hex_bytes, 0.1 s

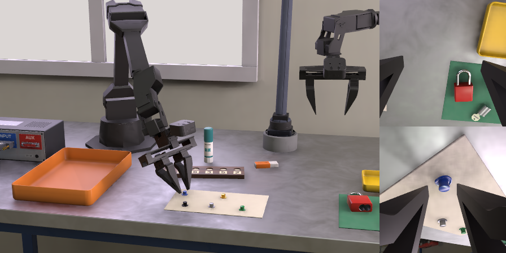R -21 514 1345, 39 86 -34, 74 -8 67, 24. L 331 347 1406, 2 100 4, 99 -1 -17, 66. Camera 537, 0 26 96, 100 1 0

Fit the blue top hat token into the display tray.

7FF802809800800800A29800800800800800800000
